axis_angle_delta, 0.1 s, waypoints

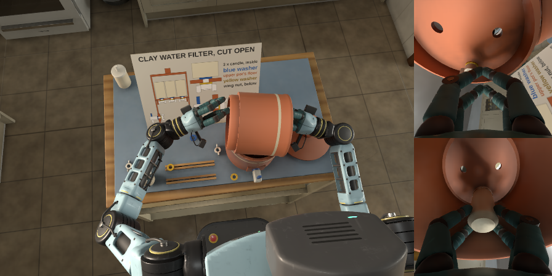R 461 -76 1097, 36 91 21, -59 5 80, 33, tips 19 -25 130, 19 25 130, -19 24 130, -19 -24 130. L 501 59 1085, 24 -93 28, 59 -9 -81, 0, tips 19 4 129, 19 -6 130, -19 -4 130, -19 6 129. Base. Camera 116 150 1941, 32 -3 -95, -11 -99 0

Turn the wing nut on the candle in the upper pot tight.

right position: 0.0 0.0 0.0; rotation: 0.96 -0.14 0.25 0.4; gripper: 2.0; thumb: -0.1 2.2 -0.8; index: 0.4 -3.3 -1.6; middle: 0.4 -3.3 -1.5; ring: 0.4 3.3 -1.6
left position: 1.8 -0.4 1.8; rotation: 0.55 -0.10 0.83 0.5; thumb: 0.0 -0.3 -0.1; index: 0.0 0.7 -0.3; middle: 0.0 0.6 -0.3; ring: 0.0 -0.5 -0.2
base: 0.0 0.0 0.0
